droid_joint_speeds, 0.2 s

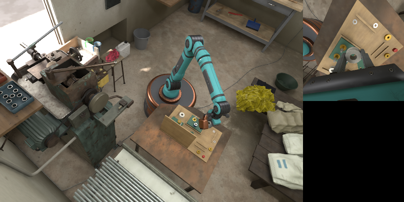R joints -50 4 99 0 77 91, 463 487 929, 0 0 -100, 65 76 0, 43. Base. Camera 1303 383 2077, -52 -25 -82, -58 80 13

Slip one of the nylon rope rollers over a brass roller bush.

[0.04, -0.22, 0.28, 0.00, -0.06, -0.04, 0.70, 0.000, 0.000, 0.00]
